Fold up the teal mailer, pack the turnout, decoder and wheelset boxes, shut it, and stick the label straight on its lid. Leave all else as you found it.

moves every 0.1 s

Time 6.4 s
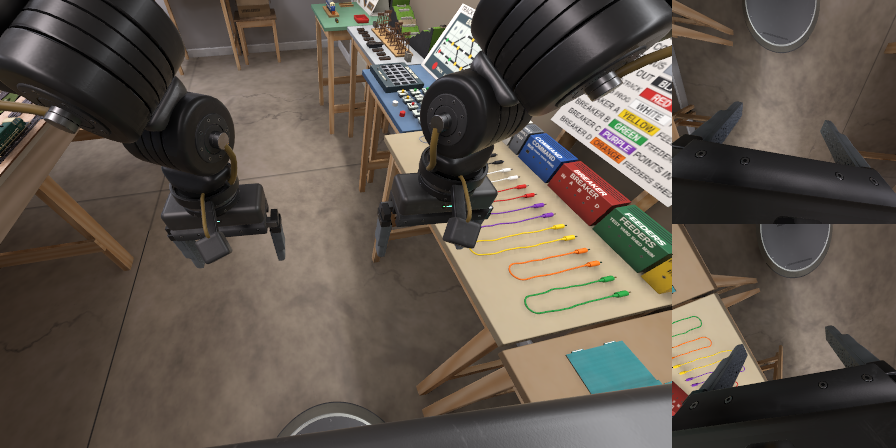C550 R531587311500600500401500489110e585484308 L463591309500600500401500489110e405499304

hold
hold
hold
hold
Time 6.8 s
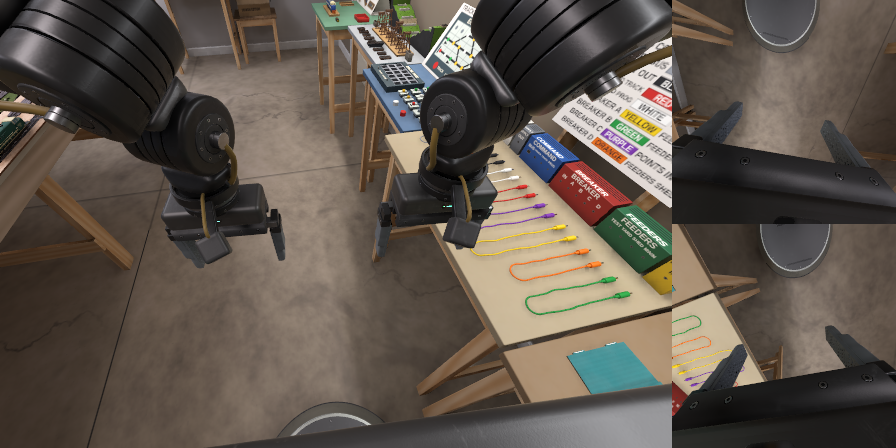C550 R531587311500600500401500489110e585484307 L463591309500600500401500489110e405499304

B500500497
B499500491
B498500484
B498500477
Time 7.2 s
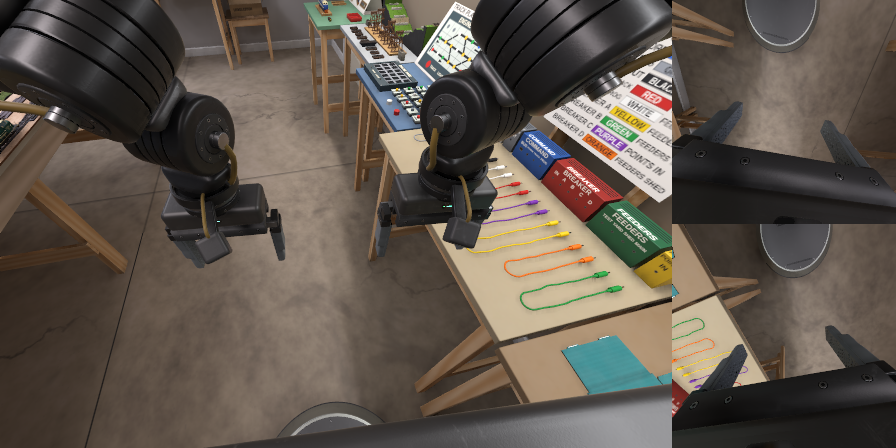C550 R531587311500600500401500489110e585484307 L463591309500600500401500489110e406499303

B498500470
B497500463
R501500500 L501500501 B495500456
B495500450
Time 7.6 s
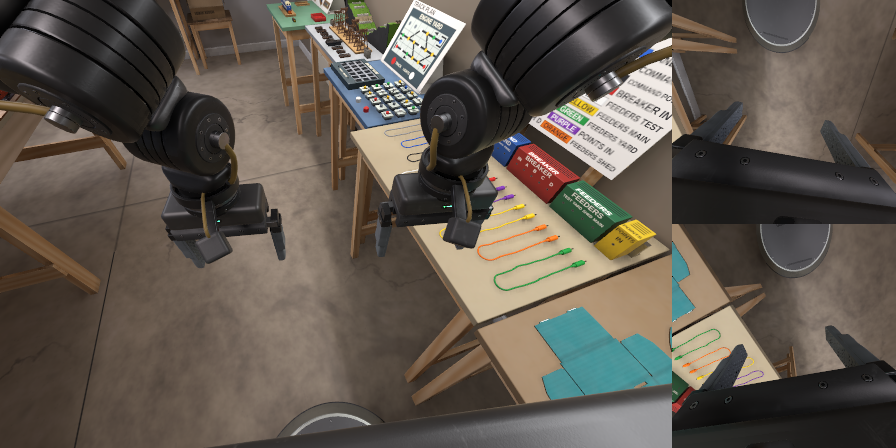C550 R531587311500600500401500489110e584484308 L463591309500600500401500489110e404499302

B495500445
B494500439
R501500500 B493500434
B493500429
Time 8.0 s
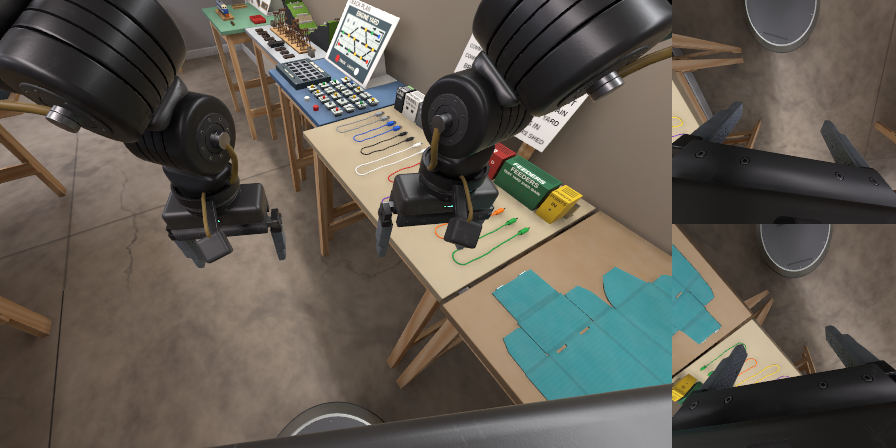C550 R531587311500600500401500489110e585484307 L463591309500600500401500489110e405499304

L501500499 B493500425
B493501422
B492501418
B492501416
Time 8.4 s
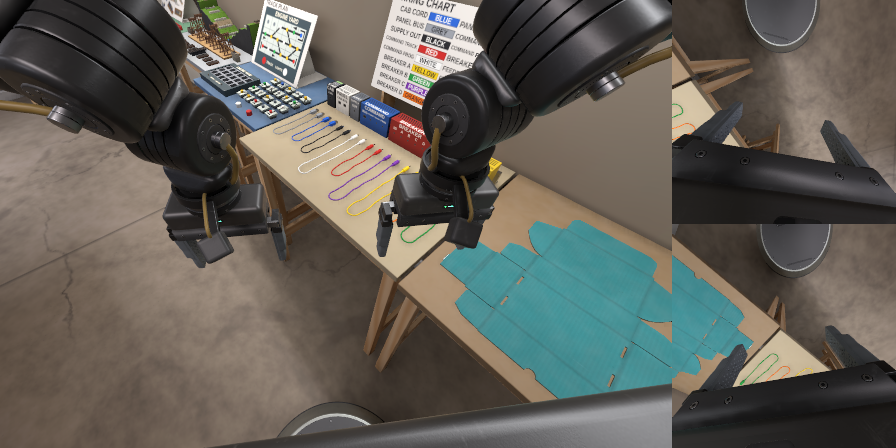C550 R531587311500600500401500489110e583484310 L464591309500600500401500489110e403499301

B491501413
B491501412
B491501411
B492501411
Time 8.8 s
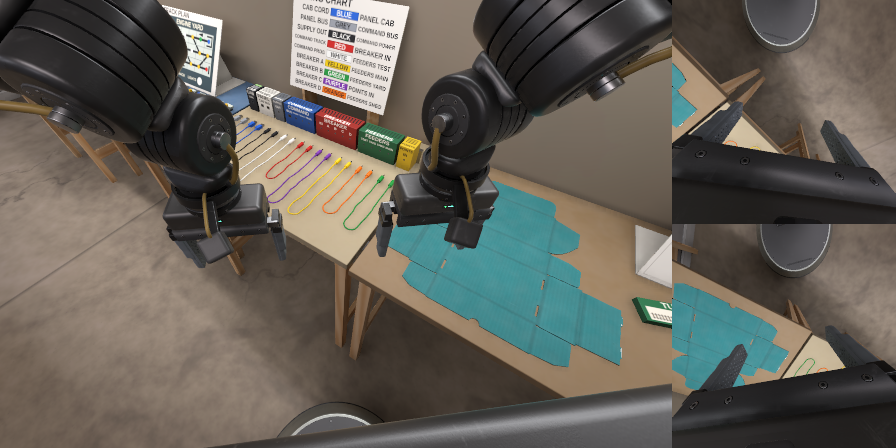C550 R531587311500600500401500489110e585484307 L464591309500600500401500489110e405499304

B492501410
B491501410
B491501412
B492501413
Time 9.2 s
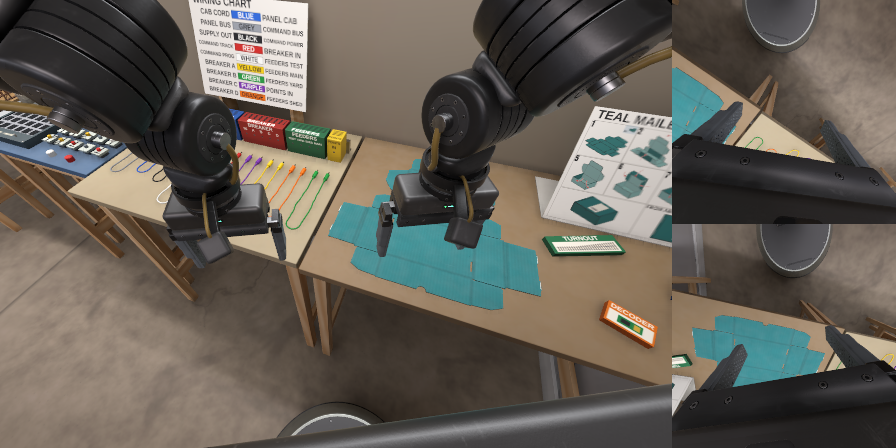C550 R531587311500600500401500489110e583484310 L464591309500600500401500489110e403499301

B492501416
B492501419
B493501423
B493501426
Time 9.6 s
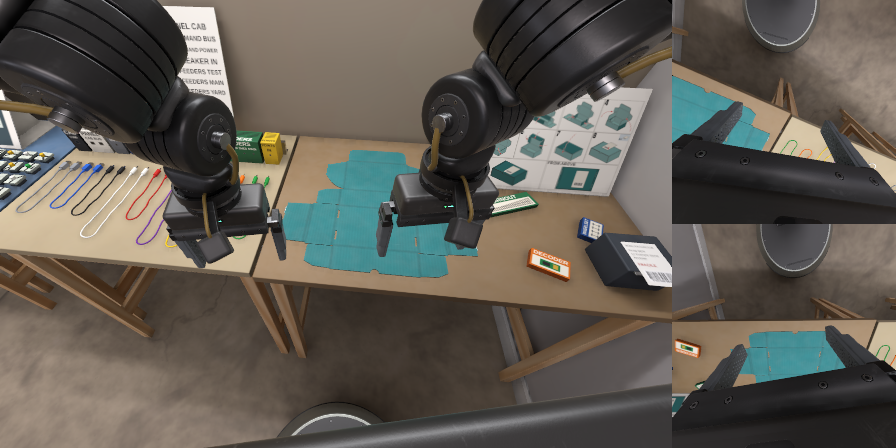C550 R531587311500600500401500489110e583484310 L464591309500600500401500489110e403499302

B493501429
B494501434
B495501440
B495501447
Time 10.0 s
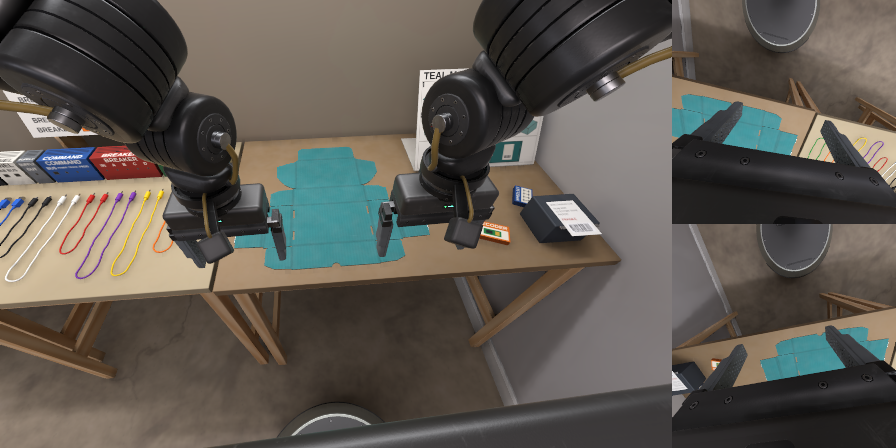C550 R531587311500600500401500489110e585484307 L463591309500600500401500489110e405499304

B495501453
B496501458
B497501465
R499500500 B498501471
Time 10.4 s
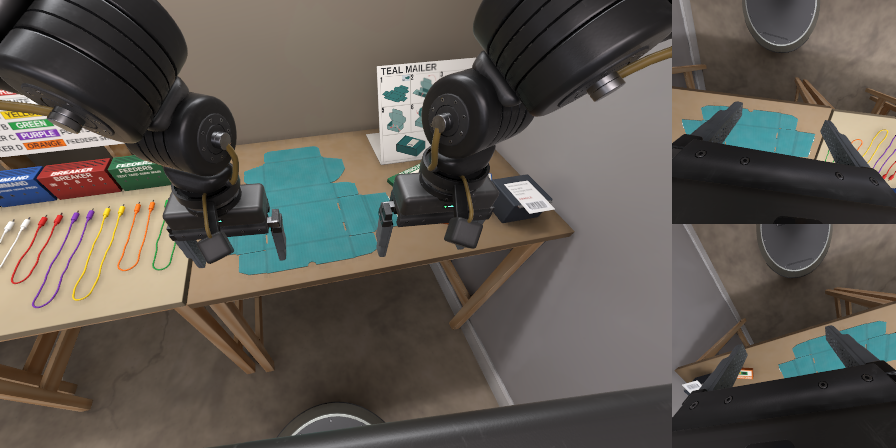C550 R531587311500600500401500489110e584484308 L464591309500600500401500489110e405499303

L499500500 B498501478
B499500485
B499500492
hold
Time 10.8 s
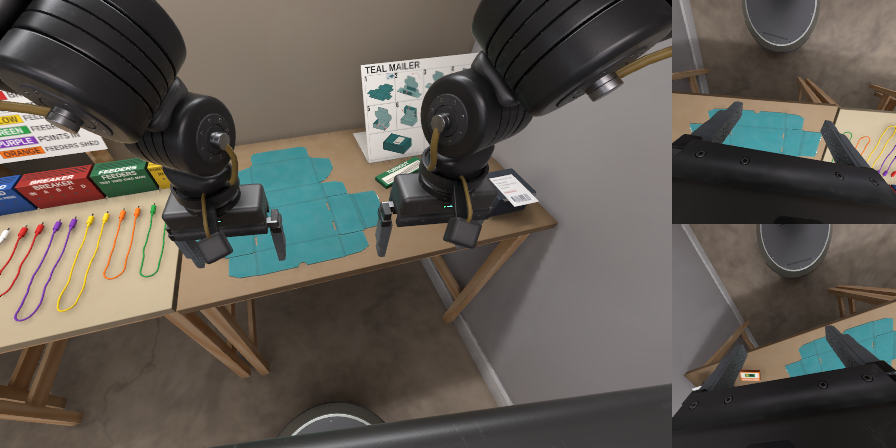C550 R531587311500600500401500489110e585484307 L463591309500600500401500489110e405499304

R499500500 L499500500
hold
hold
hold
hold
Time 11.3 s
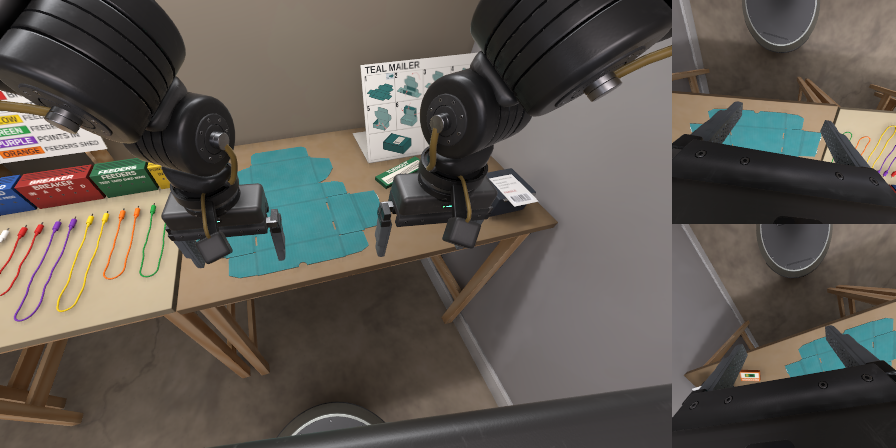C550 R531587311500600500401500489110e585484307 L463591309500600500401500489110e405499304

R500500500500516500500 L500500500500480500500
R500500500500533500500 L500500500500460500500
R500500500500543500500e499497498 L500500500500448500500
R500500500500543500500 L500500500500447500500
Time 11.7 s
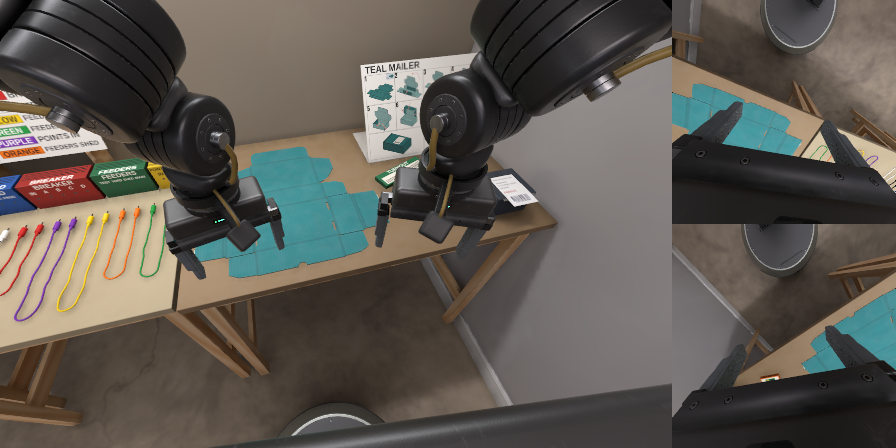C550 R531587312500600500401500517110e585484307 L463591309500600500410500457110e405499304

R500500500500543500500 L500500499500446500500e500498499
R500499499500543500500 L500500499500447500500
R500499499500543500500e498497496 L500500500500447500500
R500500500500543500500 L500500500500447500500
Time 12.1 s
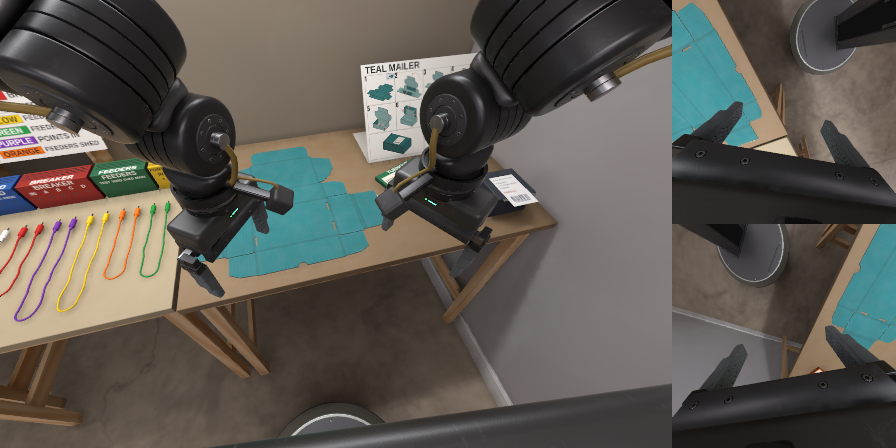C550 R531587311500600500433500574110e584483306 L463591309500600500470500404110e405499304

R500500500500543500500 L500500500500447500500
R499502503500542501489e499499500 L498501502501449500489e499500500
R497510519501534503500 L491509515502462498500
R494520538502525505478 L482519529504474496482
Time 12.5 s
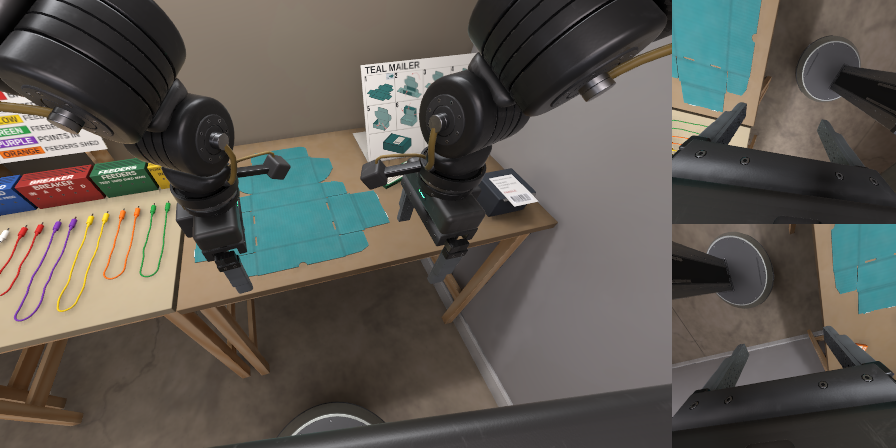C550 R530588314499600501482499598099e584483307 L462592311500600501535501406099e404501305

R491527551503520507500 L475526539506481495500
R490529555504519507489e507538531 L473527542506483496489e473525502
R491529554504519507500e506539529 L473526541507484496500e475525500
R492528551504518507489 L475525539507484496489e476525500
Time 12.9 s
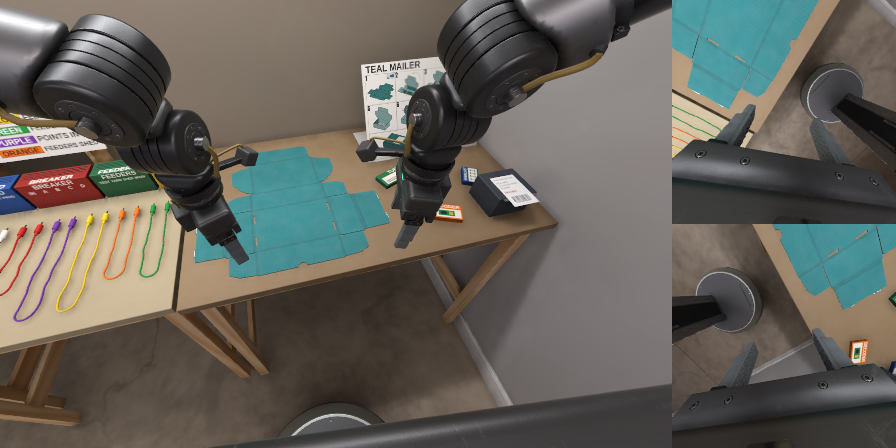C550 R527599333491599505509495599077e586497318 L452602326505599509557504418077e394511305

R493527551505518507500 L476524538507484496500
R492527551505518507490 L475525539507484496489
R491528553504519507500e502541521 L474526540507483495500
R490528554504519507489e500542520 L474526541507483495490
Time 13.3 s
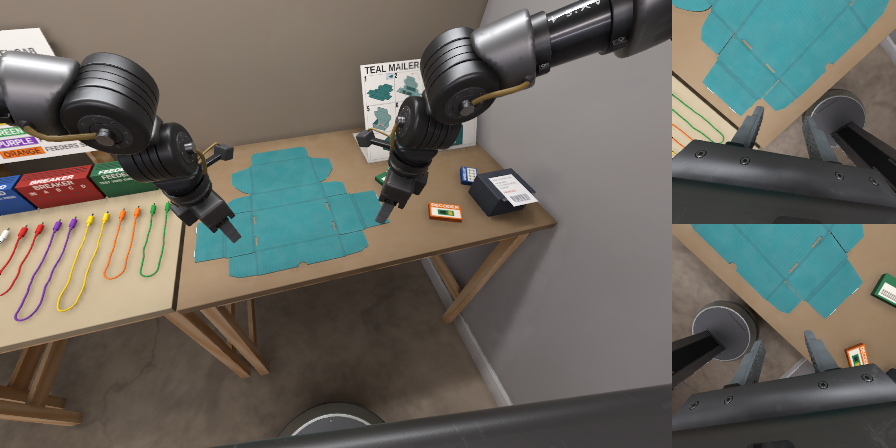C550 R524610354484598514535492594055e586510327 L442612342508598519575507434055e385522306

R491528553504518507500 L475525541507484496500
R491527551505518507489 L475525540507484496489
R491527551505519507500 L475525539507483496500
R491527552505519507489 L474525539507483495489
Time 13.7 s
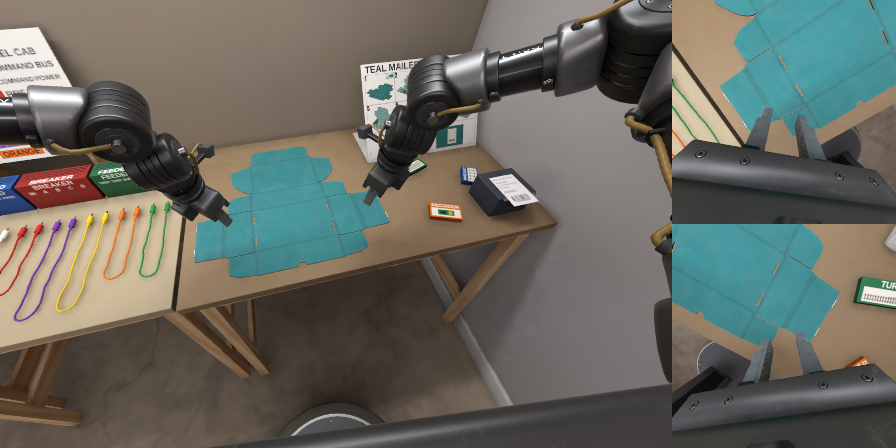C550 R520621374480595523558493581033e583525333 L432622357508595529588507453033e380533306

R491527553504518507500 L475525540507484495500e496523502
R491528553504518507489 L474526541507484496489
R491527552505518507500 L476525541507484496500
R491527551505519507490 L475525540507483496489
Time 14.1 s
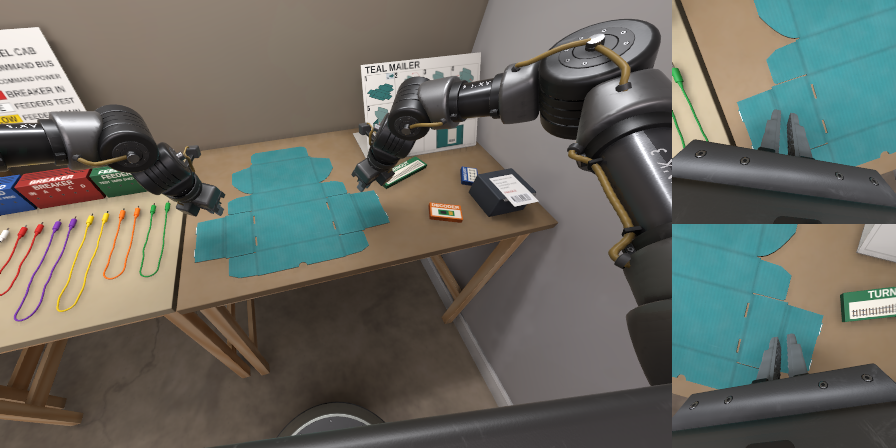C550 R517632395479592532577496564011e575539337 L422633373506592538597504475011e379542307

R490527552505519507500 L475524540507483496500
R490526549504518507500 L476524538507484496500
R494517532503511504500 L485515525505490497500
R497506513 L495506511
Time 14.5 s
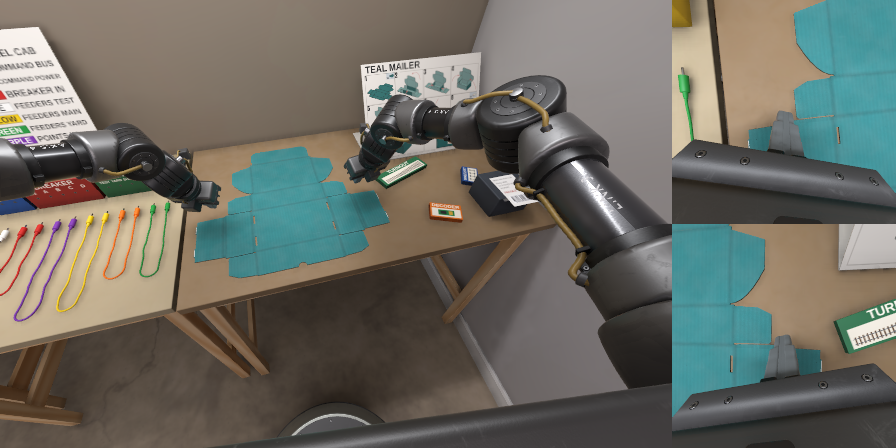C550 R514641412479589540589500545000e563554339 L414641386502589545600500494000e381552309

hold
hold
hold
hold
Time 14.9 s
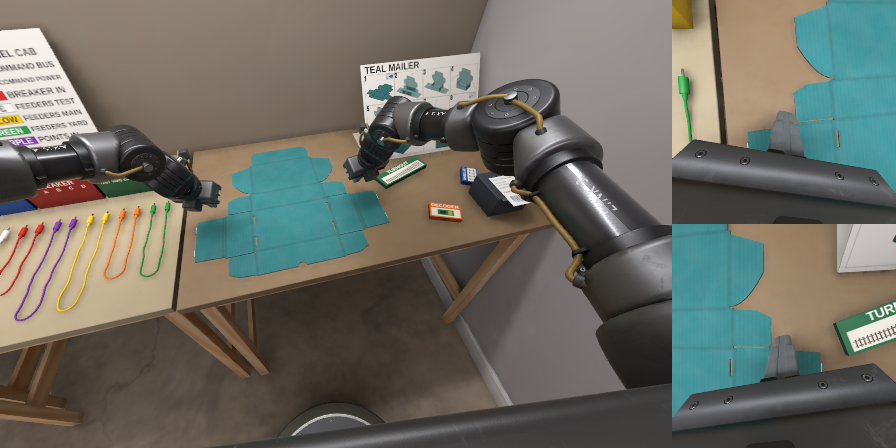C550 R514642413480588542590500544000e563554339 L413642387502588547600500496000e381552309

R499501502
R499501502 L500500501
hold
hold
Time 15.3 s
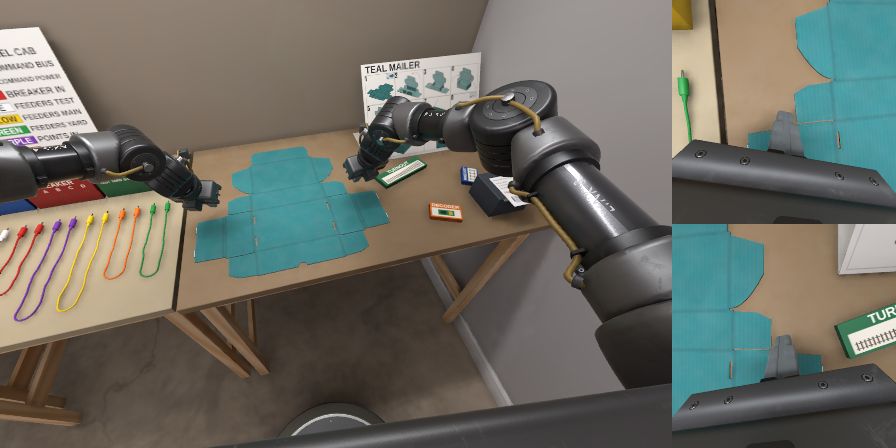C550 R514642414479588542590500544000e562554339 L413642387502588547600500496000e381552309

hold
hold
R500509500 L500510500
R501519499 L500519500
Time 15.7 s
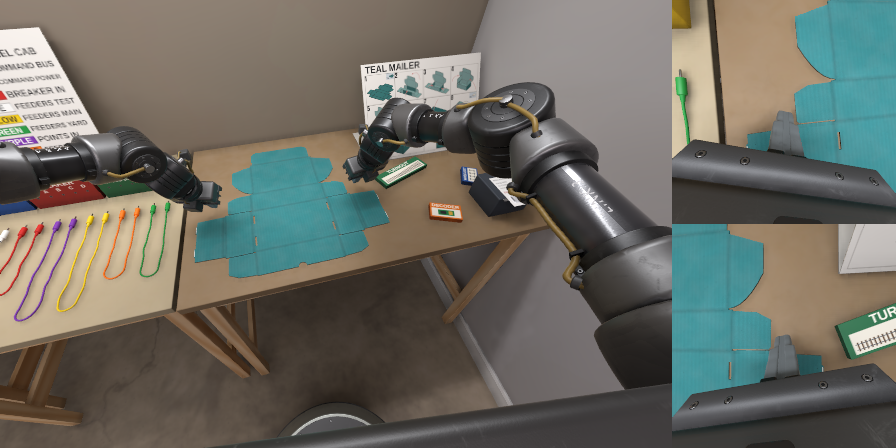C550 R514643414479588542590500544000e562555339 L413643388502588547600500496000e381553309

R501526499 L500526499
R501523499 L501524499
R501516494 L502516495
R503506490501500501500 L503506490
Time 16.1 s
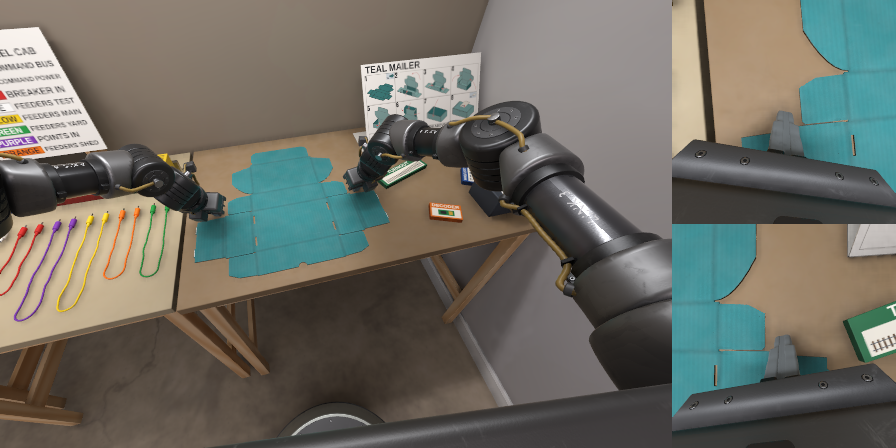C550 R514651413479588542590500544000e561561338 L414651387502588547600500496000e383559309

R503502486501498501500e516493501 L504502486501503500500
R504502483500494501500e519492501 L505502483501506500500
R506502476501490501500e532496499 L507502476501510500500e483496488
R508502469501487501500e541499497 L509502470502513499500e479496484
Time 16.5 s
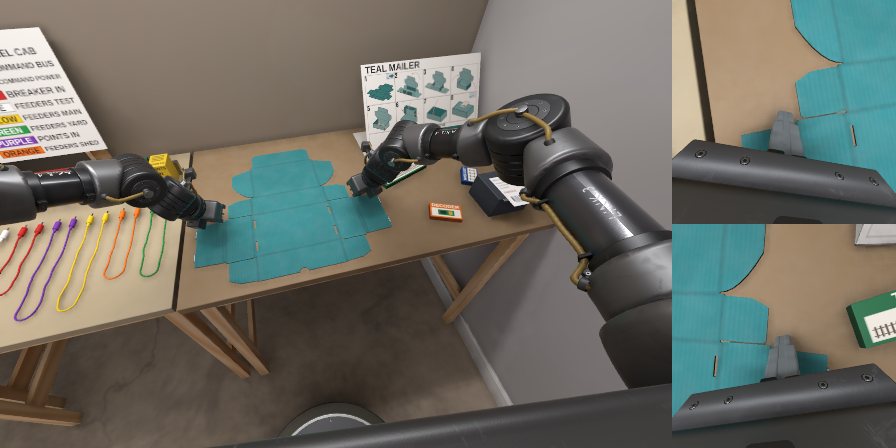C550 R516651406474587543585500552000e569558339 L416651380506587549599500487000e378558306

R509502465502485502500 L509502466503515499500
R509503465502483502500 L510503464503516499500
R508503464502483502500 L510503464503516499500
R508503464502484502500 L510503464503516499500
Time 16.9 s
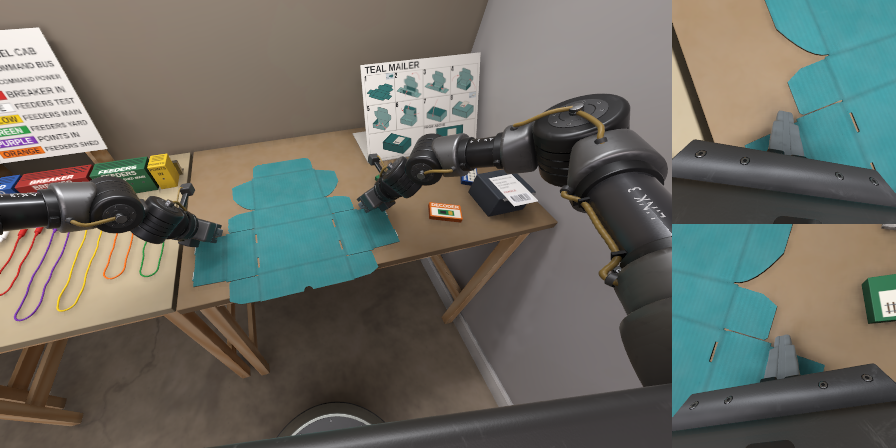C550 R519651393463584540573500569000e586557336 L419651367518584551594500467000e368557299

R508502464501484502500 L510502463503516499500
R509502464501484502500e534506488 L510502463502516498500
R510502462501483503500 L511502462502516498500
R510502464501484503500 L510502463502516498500
